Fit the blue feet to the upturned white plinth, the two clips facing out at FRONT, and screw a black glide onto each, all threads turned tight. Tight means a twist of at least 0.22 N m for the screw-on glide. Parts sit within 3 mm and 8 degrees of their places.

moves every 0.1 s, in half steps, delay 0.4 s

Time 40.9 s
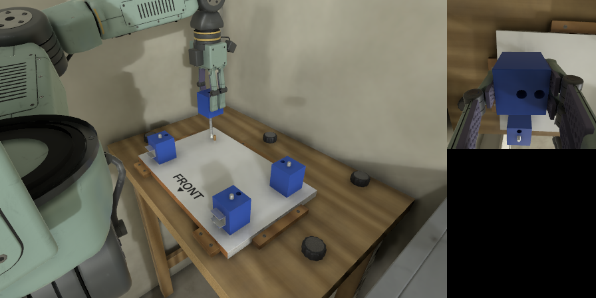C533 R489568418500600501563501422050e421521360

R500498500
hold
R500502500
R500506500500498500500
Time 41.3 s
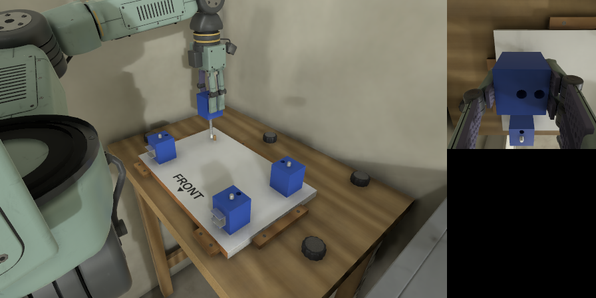C533 R489569418500600500561500421050e421522361

R500510500
R500512500
R500512500
R500508500
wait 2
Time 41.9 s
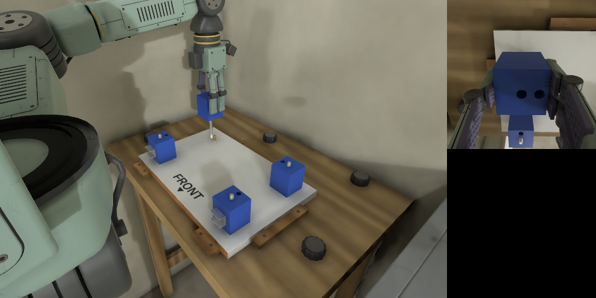C533 R489570418500600500562500422050e420522361

R500502500
R500514500
R500530500
R500542500
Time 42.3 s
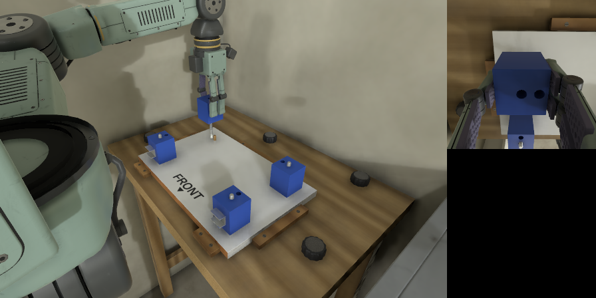C533 R489572418500600500562500422050e420523361

R500544500
R499540498
R500536500
R500526500
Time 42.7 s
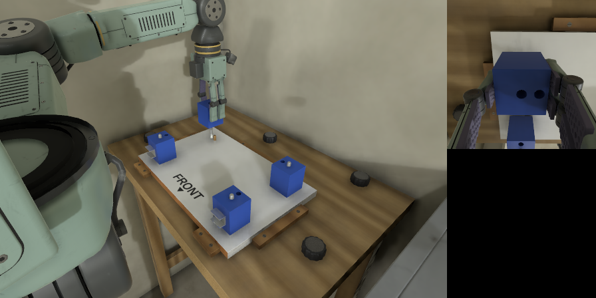C533 R489577418500600500562500422050e420525361

R500520500
R500514500
R500508500
hold
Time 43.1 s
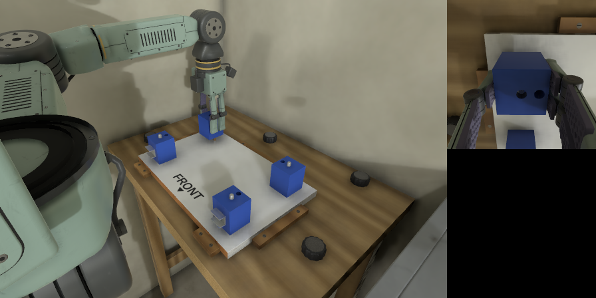C533 R489585418500600500562500422050e419529362

hold
R500502500500500500510
R500502500500500500509
hold
hold
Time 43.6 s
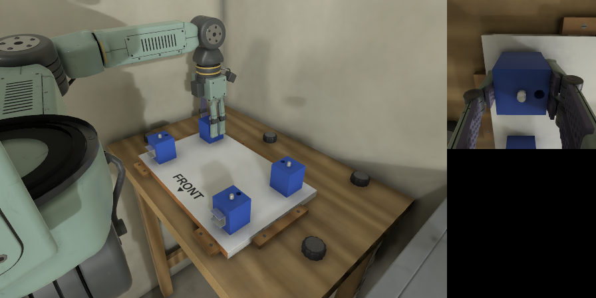C533 R489587418500600500562500422050e418530362

R500496500500500500509
R500488500
R500468500
R502446499
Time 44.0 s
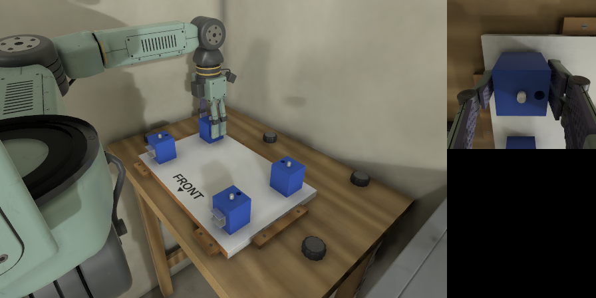C533 R489588418500600500562500422059e418531362

R514438500500488500500
R537444503500468500500
R565466506500442500488
R590486507500418500500
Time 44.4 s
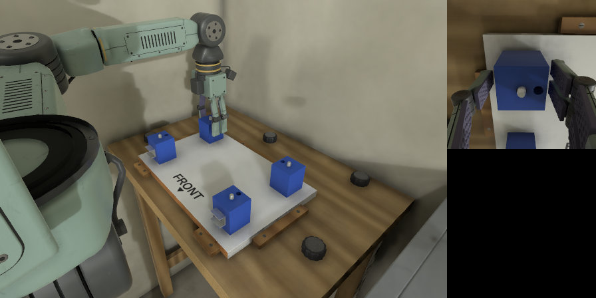C533 R489584418500600500562500422068e419529362

R604512508500406500500
R611538508500402500500
R607558508500404500500
R604572508502406499500
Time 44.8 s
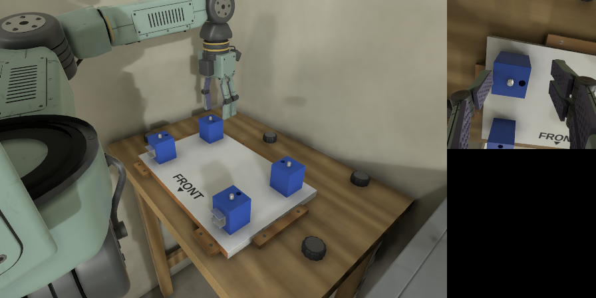C533 R497573418500600500579500438068e426522363

R581564505502426499500
R550542504502454499500
R524522504502476499500
hold
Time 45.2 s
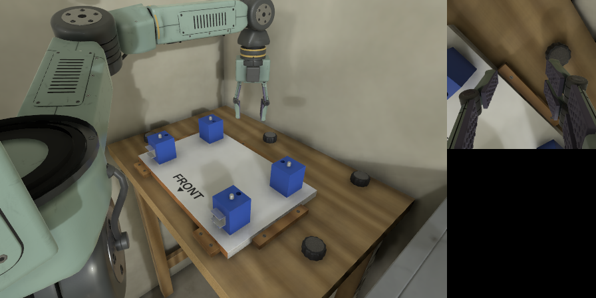C533 R520580420500600499600500504056e445522370

hold
R500500500
hold
R500508500
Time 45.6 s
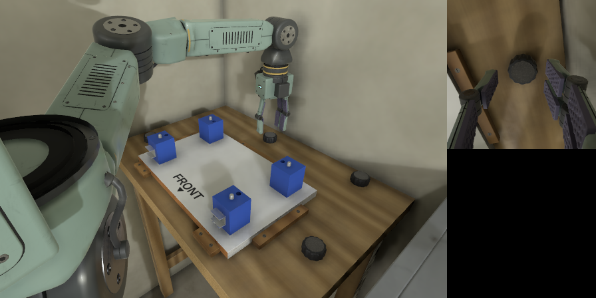C533 R532589421500600500591500542056e456526372

R499524498
R499532498
R500528500
R500518500500500500476
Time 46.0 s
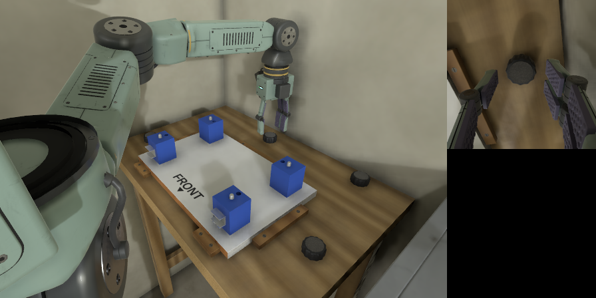C533 R533590421500600500591500542056e456526372

R500508500
hold
hold
hold
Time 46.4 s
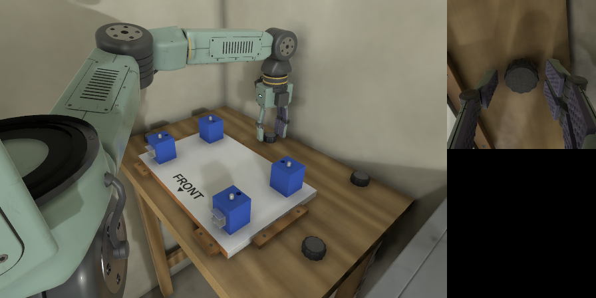C533 R532596421500600500591500542056e456529373

hold
hold
hold
R500500500500500500490
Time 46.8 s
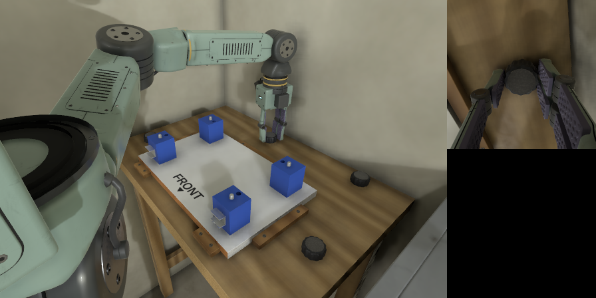C533 R532596421500600500591500542039e456529373

hold
hold
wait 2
R498494501
R494482502500494500500
